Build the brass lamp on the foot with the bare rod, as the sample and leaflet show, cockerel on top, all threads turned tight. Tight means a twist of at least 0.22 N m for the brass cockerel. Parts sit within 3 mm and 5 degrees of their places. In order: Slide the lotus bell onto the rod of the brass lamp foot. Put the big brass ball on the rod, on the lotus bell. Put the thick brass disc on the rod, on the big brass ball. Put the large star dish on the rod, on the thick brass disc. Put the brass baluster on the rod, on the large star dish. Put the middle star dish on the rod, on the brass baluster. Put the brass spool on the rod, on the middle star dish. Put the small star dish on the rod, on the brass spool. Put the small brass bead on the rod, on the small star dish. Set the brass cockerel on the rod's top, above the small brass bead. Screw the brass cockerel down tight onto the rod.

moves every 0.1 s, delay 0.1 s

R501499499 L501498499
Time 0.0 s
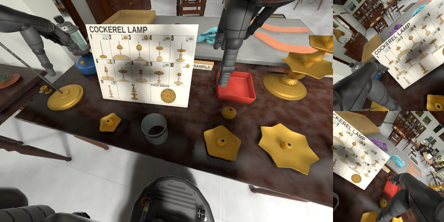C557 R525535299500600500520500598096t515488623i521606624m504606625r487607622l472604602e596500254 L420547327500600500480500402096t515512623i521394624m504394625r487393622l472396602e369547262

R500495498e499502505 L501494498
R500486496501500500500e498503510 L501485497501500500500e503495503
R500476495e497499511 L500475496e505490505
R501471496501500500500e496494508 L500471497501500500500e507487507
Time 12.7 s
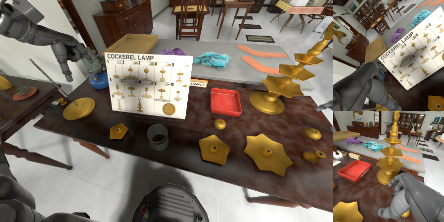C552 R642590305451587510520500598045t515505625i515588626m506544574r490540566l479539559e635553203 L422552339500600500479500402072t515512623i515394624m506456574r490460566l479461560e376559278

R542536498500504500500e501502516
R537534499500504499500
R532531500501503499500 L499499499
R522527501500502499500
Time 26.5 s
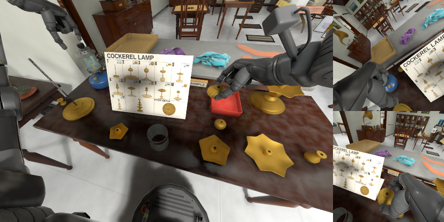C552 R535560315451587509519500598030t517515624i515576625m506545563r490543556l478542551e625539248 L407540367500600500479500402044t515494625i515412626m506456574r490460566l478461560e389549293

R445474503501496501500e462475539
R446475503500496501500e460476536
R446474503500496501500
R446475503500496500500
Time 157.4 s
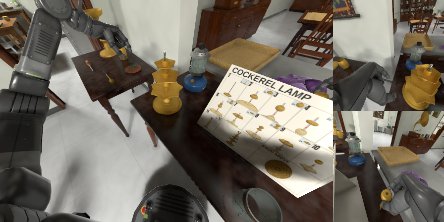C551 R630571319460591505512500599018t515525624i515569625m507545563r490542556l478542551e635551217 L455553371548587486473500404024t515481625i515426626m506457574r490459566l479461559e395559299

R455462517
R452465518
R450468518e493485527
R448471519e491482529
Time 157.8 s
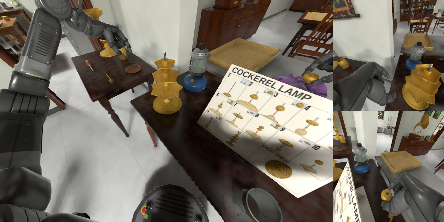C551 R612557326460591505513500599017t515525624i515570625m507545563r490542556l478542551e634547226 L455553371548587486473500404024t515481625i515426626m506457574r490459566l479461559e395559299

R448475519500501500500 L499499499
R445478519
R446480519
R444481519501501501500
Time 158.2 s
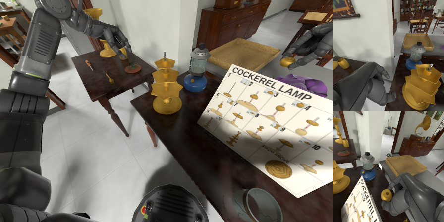C551 R591548333460591505514500599017t515525624i515570625m507545563r490542556l478542551e630541238 L455553371548587486473500404024t515481625i515426626m506457574r490459566l479461559e395559298

R445484518e481485533
R443485518500501500500e478482532
R444487518500501500500e475482533
R443489518e472484534
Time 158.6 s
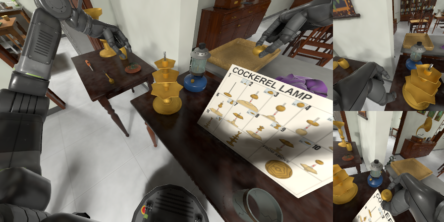C551 R570543341460591506515500599017t515525624i515570625m507545563r490542556l478542551e623535250 L455553371548587486473500404024t515481625i515426626m506457574r490459566l479461559e395559298

R443492517501501500500e470486533
R443492517501501500500e468485532
R442492517501502500500e463485532
R443494516e462487529
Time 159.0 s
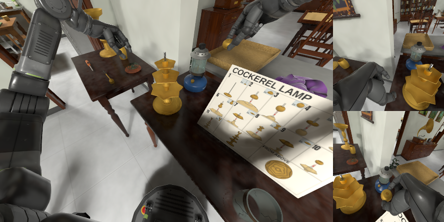C551 R547539348460591507516500599017t515525624i515570625m507545563r490542556l478542551e611528263 L455554371548587486473500404024t515481625i515426626m506457574r490459566l479461559e395559298

R443495516500501500500e458488529
R443497515500501500500e455488527
R442499515
R442501514501502500500
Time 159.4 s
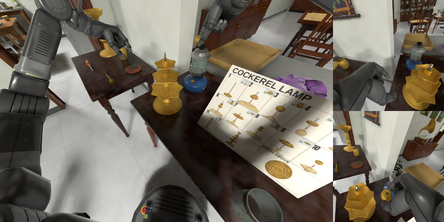C551 R525538355460591507518501598017t515525624i515570625m507545563r490542556l478542551e595523274 L455554371548587486473500404024t515481625i515426626m506457574r490459566l479461559e396559298

R445504513
R449507511
R459510509500501501500e463501512
R470512506
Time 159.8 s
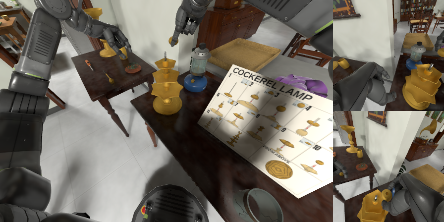C552 R503541361460591508519500598017t515525624i515570625m507545563r490542556l478542551e578522282 L455554371548587486473500404024t515481625i515426626m506457574r490459566l479461559e396559298

R483509503
R493505500
hold
R501498498501500500500
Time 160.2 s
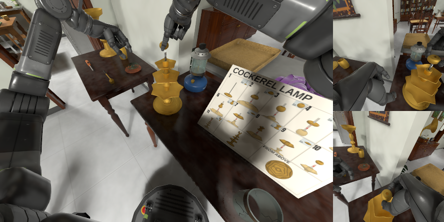C551 R497544362460591508520501598017t515525624i515570625m507545563r490542556l478542551e570523284 L455554371548587486473500404024t515481625i515426626m506457574r490459566l479461559e396559298

hold
hold
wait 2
R502499498 L502498499
R503499498
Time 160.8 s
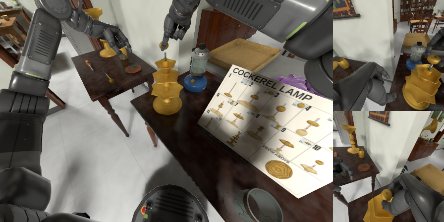C551 R497544362460591508520500598017t515525624i515570625m507545563r490542556l478542551e570523284 L455554371548587486473500404024t515481625i515426626m506457574r490459566l479461559e396559298

hold
R502498498 L502498498
hold
hold
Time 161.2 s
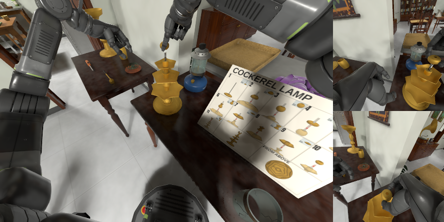C551 R497545362460591508520500598017t515525624i515570625m507545563r490542556l478542551e571523284 L456554371548587486473500404024t515481625i515426626m506457574r490459566l479461559e396559298

R501502497
R502507495
R502509496
R502507498
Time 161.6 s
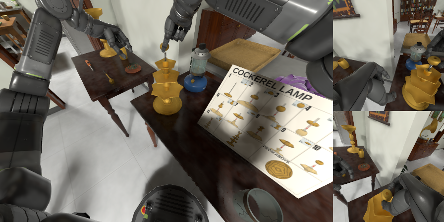C551 R497546361460591508520500598017t515525624i515570625m507545563r490542556l478542551e572523284 L456553371548587486473500404024t515481625i515426626m506457574r490459566l479461559e396559298

R500503498
hold
hold
Rt501512497i502485496
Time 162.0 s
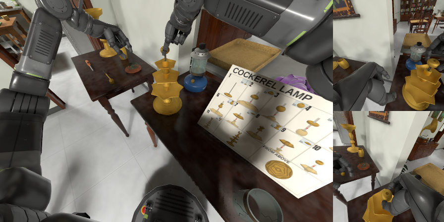C552 R497548361460591508520500598017t515525624i515570626m507545563r490542556l478542551e573524284 L456553371548587486473500404024t515481625i515426626m506457574r490459566l479461559e396559298

hold
R500504498
R500513498
R501519498
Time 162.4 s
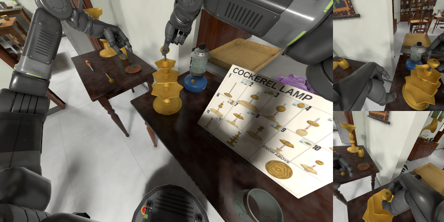C552 R497548361460591509520500598017t515525624i515570625m507545563r490542556l478542551e573525284 L456553371548587486473500404024t515481625i515426626m506457574r490459566l479461559e396559298

R501517498
R501511498
hold
hold
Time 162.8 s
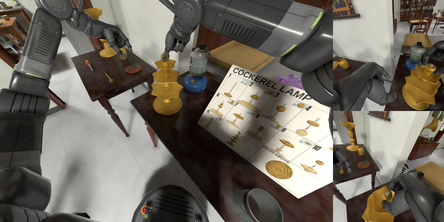C552 R497555361460591508520500598017t515526624i515570625m507545563r490542556l478542551e574528285 L456553371548587486473500404024t515481625i515426626m506457574r490459566l479461559e396559298

hold
R501499498t501509498i501488497
Rt500503499i500496499
Rt500499500i500501500
Rt500499500i501501500
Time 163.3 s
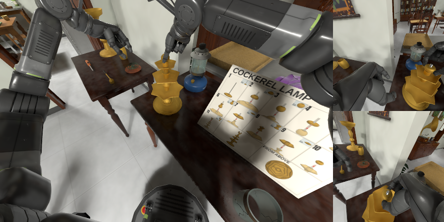C552 R497556361460591508520500598017t515526624i514570625m507545563r490542556l478542551e575528285 L456553371548587486473500404024t515481625i515426626m506457574r490459566l479461559e396559298

Rt500498500i501501500
Rt500497500i500501500
Rt500494500i500504500m500499502r500499501l500499501
Ri500505500m500499505r500497503
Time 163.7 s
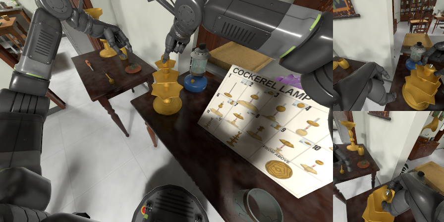C551 R497556361460591508520500598021t515523624i515573626m507545563r490542556l478542551e575528285 L456553371548587486473500404024t515481625i515426626m506457574r490459566l479461559e396559298

Rt500496501i500503500m500498507r500498506l500499503
Rt500497501m500499507l501498506
R501498499i500499500m500500506r500500503
R505491498r500500502l500500503e499494499
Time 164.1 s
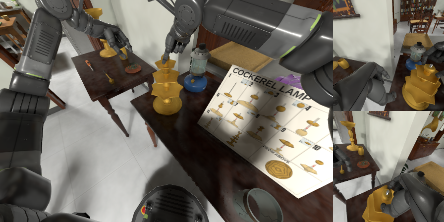C551 R497556361460591508520500598028t515518625i515578626m507543570r490540561l478540555e575528285 L456553371548587486473500404024t515481625i515426626m506457574r490459566l479461559e396559298

R512484496r500500502l500500502e505491496
R523478494m500500501r500500502e514491493
R532479492500500499500r500500502e521493491 Le499498499
R540483491499496495500r500500502e524494489
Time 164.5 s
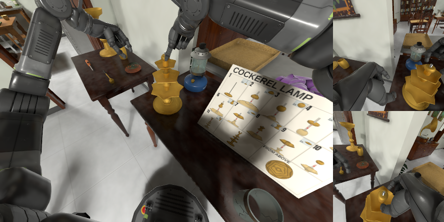C552 R501551360460591508520500598029t515516625i515577626m507544574r490540564l478539559e577525283 L456553371548587486473500404024t515481625i515426626m506457574r490459566l479461559e396558298

R544489490498492491500
R545498490498489487500
R544504491498488485500
R543508491499488485500 L500499499
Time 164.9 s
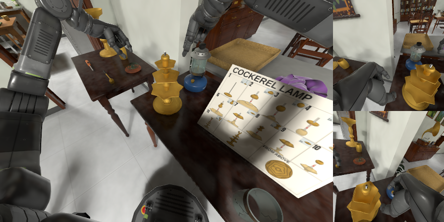C551 R518547357469595504512500599029t515516625i515577626m507543574r490540566l478539559e587524279 L456553371548587486473500404024t515481625i515426626m506457574r490459566l479461559e396558298

R543509491499488485500e521503490
R540508490500489486500e520501488
R536508491501490487500e518501489
R529507493501492490500
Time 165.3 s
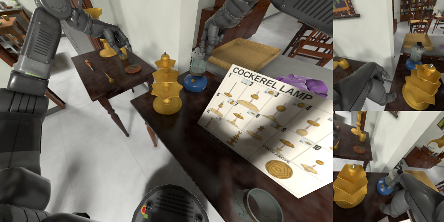C552 R535551354489599499496500600029t515516625i515577626m507543574r490540566l478539559e595525275 L456553371548587486473500404024t515481625i515426626m506457574r490459566l479461559e395558298

R521506495501494493500
R512503496500497496500
hold
hold
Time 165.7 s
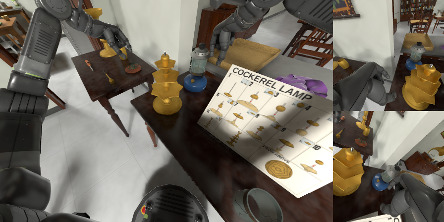C551 R544553352499600500487500599029t515516625i515577626m507543574r490540566l478539559e600526272 L456553371548587486473500404024t515481625i515426626m506457574r490459566l479461559e395558298

hold
hold
hold
B498498504
B491493514
